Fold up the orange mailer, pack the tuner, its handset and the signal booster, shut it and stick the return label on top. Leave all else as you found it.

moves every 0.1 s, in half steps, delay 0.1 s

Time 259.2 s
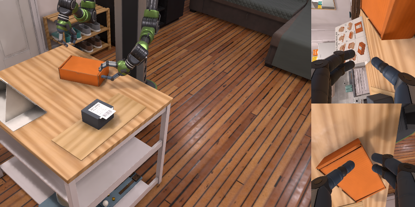C539 R380719659513599507563486576028t500477646i512522647m488522647e396710739 L438733598405524482525597497030t500524646i512477647m488477647e501702694

R460468570493536519500t500505500i500495500m500495500 L493486423517428484500
Rt500511497i500491498m500491498 L498478425511424489500
Rt500498502i500501501m500501501 L504470426508424492500
Rt500503499i500497499m500497499 L509464432503424497500
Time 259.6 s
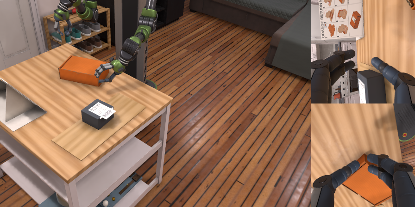C539 R371713672501600499581500559012t500486644i512515646m488515646e398713748 L437731584422537449531593520030t500524646i512477647m488477647e496700692

Rt500511496i500491497m500491497 L514454437500424500500
R501498502t500501500i500499500m500499500 L513456454497436503500
Rt500506498i500495499m500495499 L508468473497460503500
Rt500491504i500505503m500506503
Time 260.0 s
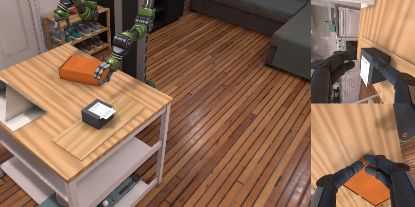C539 R371713672500600500581500558000t500493642i512509644m488509644e398713747 L439725572450538422520592532030t500524646i512477647m488477647e491698691

L502496499500494500500
Rt500493503
hold
B500501500
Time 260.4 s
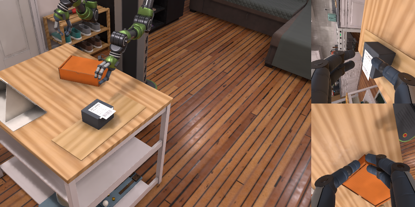C539 R371713672500600500581500558011t500485645i512513647m488514647e398713747 L439724570457537418517593533030t500524646i512477647m488477647e490698691

Ri500501500 B502507498
B507519495
B512533492
B516545490
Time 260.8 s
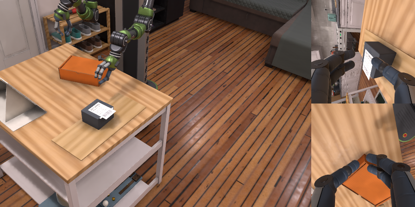C539 R372713672501600500582499558013t500485646i512514647m488514647e400713746 L440723569456537418518593533030t500524646i512477647m488477647e492698689

B519554488
B521559486
B521560486
B520557486
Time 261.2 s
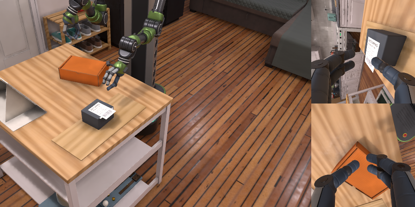C539 R389713661500600500583500555013t500485646i512514647m488514647e418713735 L453724556453538420518593533030t500524646i512477647m488477647e508698675

B518551488
B515541490
B510530493
L495496505498500499500 B506517496
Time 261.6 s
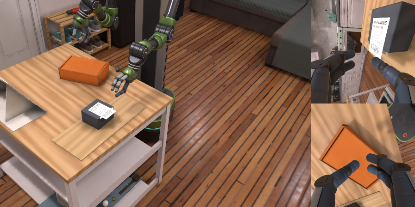C539 R404713651500600500585500552013t500485646i512514647m488514647e435713724 L464724544450537422519593532030t500524646i512477647m488477647e523698661

L494496507
hold
hold
hold
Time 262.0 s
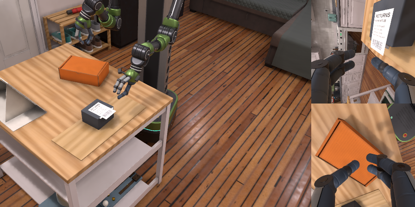C539 R406713649500600500586500551013t500485646i512514647m488514647e439713722 L466724542450537422520593531030t500524646i512477647m488477647e526698658

hold
hold
hold
hold
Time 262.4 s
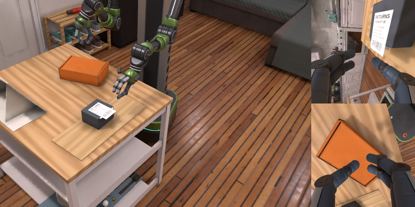C539 R406713649500600500586500551013t500485646i512514647m488514647e439713722 L466724542450537422520593531030t500524646i512477647m488477647e526698658

hold
hold
hold
hold
